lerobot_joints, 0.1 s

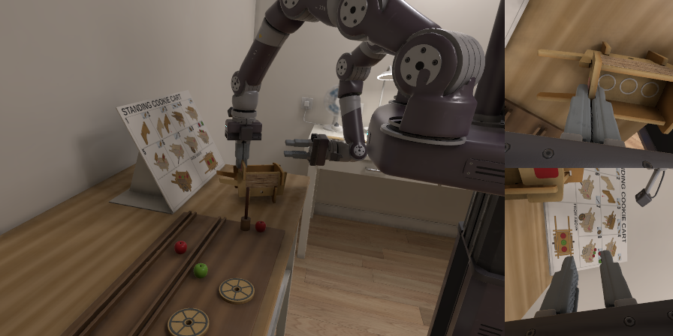R joints 46 67 46 91 -73 -98 59, 401 -236 122, 90 43 0, -6 12 99, 28. L joints -29 60 6 78 0 37 155, 483 -47 111, -1 1 -100, -81 -58 0, 6. Torso joints 856. Base. Camera 114 819 432, 34 -88 -33, -92 -38 7
{"right_j1.pos": 45.7, "right_j2.pos": 67.4, "right_j3.pos": 46.3, "right_j4.pos": 90.6, "right_j5.pos": -72.8, "right_j6.pos": -97.6, "right_j7.pos": 59.0, "right_grip.pos": 30, "left_j1.pos": -29.1, "left_j2.pos": 59.9, "left_j3.pos": 5.7, "left_j4.pos": 78.1, "left_j5.pos": -0.3, "left_j6.pos": 36.6, "left_j7.pos": 154.8, "left_grip.pos": 6, "t1.pos": 856.2, "forward.pos": 0.0, "left.pos": 0.0, "turn_left.pos": 0.0}

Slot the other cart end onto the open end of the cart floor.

{"right_j1.pos": 45.6, "right_j2.pos": 67.5, "right_j3.pos": 46.2, "right_j4.pos": 90.5, "right_j5.pos": -72.7, "right_j6.pos": -97.6, "right_j7.pos": 59.2, "right_grip.pos": 30, "left_j1.pos": -29.1, "left_j2.pos": 61.1, "left_j3.pos": 5.9, "left_j4.pos": 77.2, "left_j5.pos": -0.2, "left_j6.pos": 36.1, "left_j7.pos": 154.8, "left_grip.pos": 5, "t1.pos": 856.1, "forward.pos": 0.1, "left.pos": 0.1, "turn_left.pos": 0.0}
